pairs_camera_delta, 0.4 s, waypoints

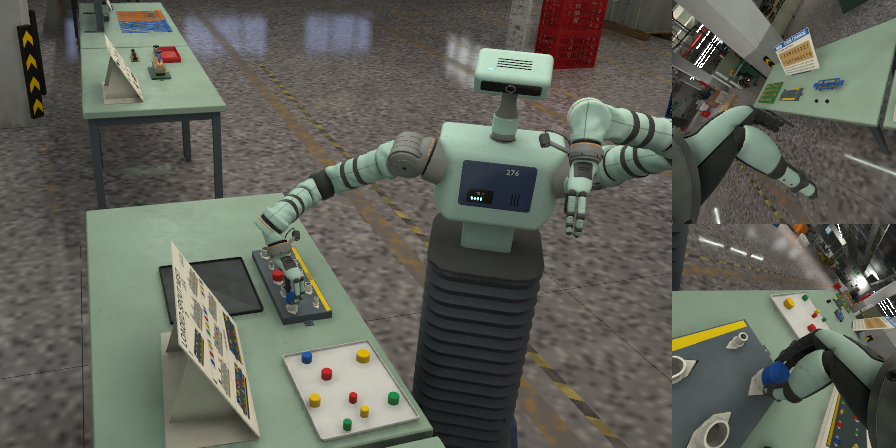R -114 193 1838, -5 90 44, 55 39 -74, 27, tips 13 16 105, 19 55 106, 3 56 105. L 455 -8 1348, -4 90 44, 20 -43 88, 81, tips 13 10 103, 18 -89 104, 3 -90 105. Base. Camera 1056, 4 -89 -44

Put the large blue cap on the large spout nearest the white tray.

R: position x=-1 y=+12 z=+6 rotation rx=+0.1 ry=-0.1 rz=+0.2 grip=-15 thumb thumb_x=+1 thumb_y=+14 thumb_z=-3 index index_x=-1 index_y=-9 index_z=-3 middle middle_x=+0 middle_y=-6 middle_z=-2 | L: position x=+0 y=+0 z=+0 | base forward=+0 left=+0 turn_left=+0.0
